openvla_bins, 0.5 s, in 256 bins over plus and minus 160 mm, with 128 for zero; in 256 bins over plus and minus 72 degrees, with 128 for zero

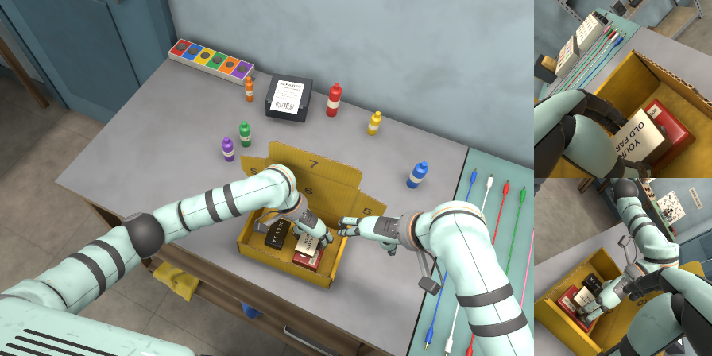R 188 119 734, 4 38 92, -91 -38 19, 81, tips 13 -11 103, 18 89 104, 4 89 105. L 101 148 908, 1 51 86, -92 -32 21, 40, tips 12 -10 105, 18 -63 106, 3 -63 105. Base. Camera 903, -1 -51 -86

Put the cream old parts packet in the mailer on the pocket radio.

101 66 99 131 117 170 255 128 128 128 128 128 128 128 128 128 128 109 97 128 128 128 153 128 136 128 128 121 128 128 123 128 128 128 128
